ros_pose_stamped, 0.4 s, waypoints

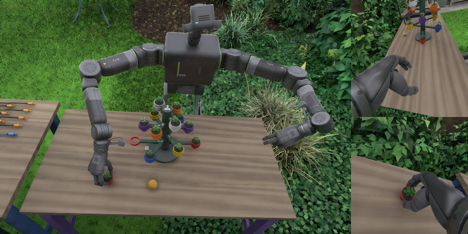R 642 -375 48, 7 20 -98, 95 -33 0, 42, tips 15 18 125, 24 74 126, 7 74 125, -10 40 65, -21 39 59. L 481 382 182, -37 -17 -91, -43 90 0, 60, tips 15 -9 124, 24 -84 125, 6 -84 125, -10 -40 66, -21 -39 59. Base. Camera 1107 -133 998, -67 5 -74, 0 100 7
right_pose: {position: {x: 0.6416, y: -0.3751, z: 0.0483}, orientation: {x: -0.810, y: -0.577, z: -0.085, w: 0.061}}
right_gripper: {position: 0.0415}
right_thumb: {thumb_x: 0.0151, thumb_y: 0.0179, thumb_z: 0.1245}
right_index: {index_x: 0.0237, index_y: 0.0745, index_z: 0.1257}
right_middle: {middle_x: 0.0066, middle_y: 0.0743, middle_z: 0.1255}
right_ring: {ring_x: -0.0097, ring_y: 0.0402, ring_z: 0.0647}
right_little: {little_x: -0.0212, little_y: 0.0393, little_z: 0.0585}
left_pose: {position: {x: 0.4814, y: 0.3819, z: 0.1817}, orientation: {x: 0.216, y: -0.954, z: 0.045, w: 0.204}}
left_gripper: {position: 0.0597}
left_thumb: {thumb_x: 0.0150, thumb_y: -0.0093, thumb_z: 0.1245}
left_index: {index_x: 0.0237, index_y: -0.0838, index_z: 0.1253}
left_middle: {middle_x: 0.0062, middle_y: -0.0842, middle_z: 0.1253}
left_ring: {ring_x: -0.0099, ring_y: -0.0402, ring_z: 0.0658}
left_little: {little_x: -0.0213, little_y: -0.0387, little_z: 0.0594}
base: {forward: 0.0000, left: 0.0000, turn_left: 0.000}

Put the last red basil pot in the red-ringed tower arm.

right_pose: {position: {x: 0.6389, y: -0.3735, z: 0.0758}, orientation: {x: -0.800, y: -0.591, z: -0.083, w: 0.063}}
right_gripper: {position: 0.0258}
right_thumb: {thumb_x: 0.0161, thumb_y: 0.0303, thumb_z: 0.1224}
right_index: {index_x: 0.0227, index_y: 0.0674, index_z: 0.1247}
right_middle: {middle_x: 0.0066, middle_y: 0.0674, middle_z: 0.1243}
right_ring: {ring_x: -0.0097, ring_y: 0.0402, ring_z: 0.0606}
right_little: {little_x: -0.0208, little_y: 0.0394, little_z: 0.0549}
left_pose: {position: {x: 0.4815, y: 0.3818, z: 0.1817}, orientation: {x: 0.216, y: -0.954, z: 0.046, w: 0.204}}
left_gripper: {position: 0.0595}
left_index: {index_x: 0.0237, index_y: -0.0840, index_z: 0.1253}
left_middle: {middle_x: 0.0062, middle_y: -0.0837, middle_z: 0.1253}
left_little: {little_x: -0.0209, little_y: -0.0388, little_z: 0.0592}
base: {forward: -0.0001, left: -0.0001, turn_left: 0.000}
